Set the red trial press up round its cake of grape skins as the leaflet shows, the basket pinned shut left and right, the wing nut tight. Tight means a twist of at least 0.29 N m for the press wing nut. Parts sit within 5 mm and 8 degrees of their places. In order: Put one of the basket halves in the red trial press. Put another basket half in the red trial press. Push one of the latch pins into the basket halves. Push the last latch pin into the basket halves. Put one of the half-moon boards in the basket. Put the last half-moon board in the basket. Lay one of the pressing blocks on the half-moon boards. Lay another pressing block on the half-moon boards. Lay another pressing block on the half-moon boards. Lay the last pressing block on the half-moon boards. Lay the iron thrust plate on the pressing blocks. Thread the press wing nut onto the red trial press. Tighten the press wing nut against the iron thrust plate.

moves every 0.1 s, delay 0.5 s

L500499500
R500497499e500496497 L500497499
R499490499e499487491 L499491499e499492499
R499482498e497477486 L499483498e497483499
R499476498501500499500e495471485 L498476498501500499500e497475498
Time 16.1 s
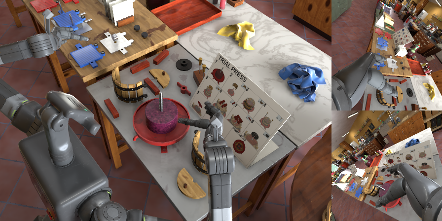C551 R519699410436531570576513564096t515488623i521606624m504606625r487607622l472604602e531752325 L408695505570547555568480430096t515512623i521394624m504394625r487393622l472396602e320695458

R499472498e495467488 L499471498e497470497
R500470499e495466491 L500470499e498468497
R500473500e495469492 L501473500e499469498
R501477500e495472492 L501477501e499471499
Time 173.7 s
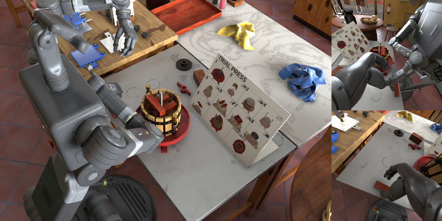C551 R428779498468593520582516556042t515518624i524575625m507576625r490540566l479539560e478753422 L446723514457575449423500564027t515475625i524432626m506432626r490460566l478461559e374691545

R498518501
R498514500t500503500i500498500m500497500
R499508500t500505500i500496500m500495500
R499504500t500505500i500496500m500495500
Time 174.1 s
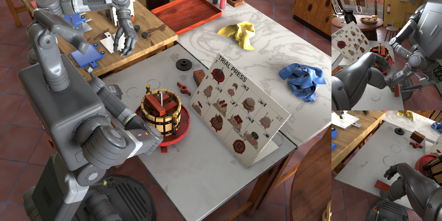C551 R427783499468593520582516555042t515518624i524575625m507576625r490540566l479539560e477754421 L446723514457575449423500564027t515475625i524432626m506432626r490460566l478461559e374691545

Rt500504500i500496500m500495500
Rt500504500i500496500m500495500
Rt500504500i500496500m500495500
Rt500504500i500496500m500494500
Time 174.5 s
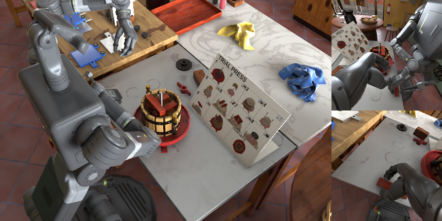C551 R426790499468593520582516556039t515520624i524574625m507574625r490540566l479539560e475756419 L446723514457575449423500564027t515475625i524432626m506432626r490460566l478461559e374691545

Rt500499500i500496500m500500499
Ri500496500m500500499
Rt500504499i499500500m500497499
Rt501511498i499498499m500494499r500500499l500500499
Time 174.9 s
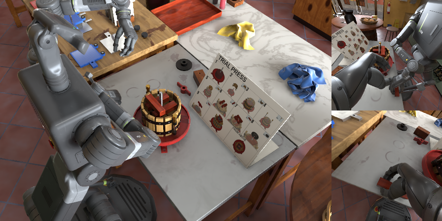C551 R426791500468593520582516555028t515525624i524569625m507568626r490540566l479539560e475757419 L446723514457575449423500564027t515475625i524432626m506432626r490460566l478461559e374691545

R501498499t501516496i499496498m499492498r500500497l500500497e503496503
R501497499t501516496i500494498m499492497l501500497e505494505
R501495499m499491497r500500497e504494505
R500493499r500500497l501501497e501497504
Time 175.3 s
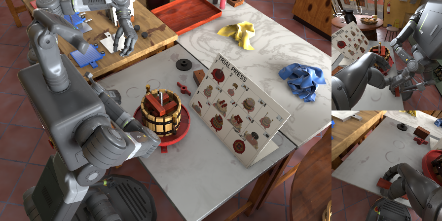C551 R426791500468593520582516555027t515524625i524565626m507567625r490540566l479539560e475757419 L446723514457575449423500564027t515475625i524432626m506432626r490460566l478461559e374691545

R500488499e500497504
R500485499r500500497l500500498e500496505
R500482499r500501497l500500498
R500483499
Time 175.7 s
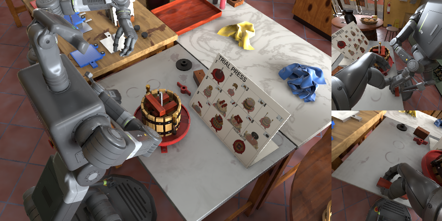C551 R426791500468593520582516555024t516527624i524566625m506566626r490540563l479539557e476755420 L446723514457575449423500564027t515475625i524432626m506432626r490460566l478461559e374691545

R500488499
R500494499r499501498l500501498
hold
hold
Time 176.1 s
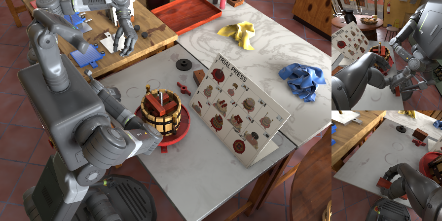C551 R426786499468593520582516555023t516527624i524566625m506565626r490540560l479539554e477754421 L446723514457575449423500564027t515475625i524432626m506432626r490460566l478461559e374691545

Rt500514497r500502499l500501499
hold
hold
hold
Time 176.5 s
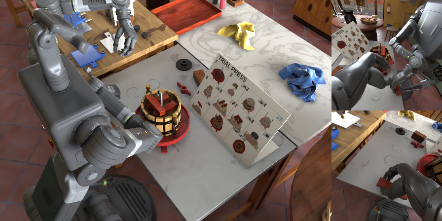C551 R426783499468593520582516556023t516527624i524566625m506565626r490541557l479540552e477753423 L446723514457575449423500564027t515475625i524432626m506432626r490460566l478461559e374691545

R503486498
R506471497
R511457496e514482514
R516453495500499499500e526468520
R521449493e537455522
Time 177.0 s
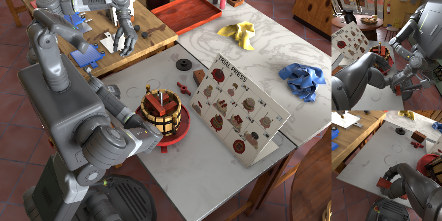C551 R426783499468593520582516556024t515527624i524566625m506565626r490543556l478542551e477753423 L446723514457575449423500564027t515475625i524432626m506432626r490460566l478461559e374691545

R525449492e540448518
R529449490499499499500e542443513
R532451489i499494499m500490496e542441506
R534452488499499499500e542438499
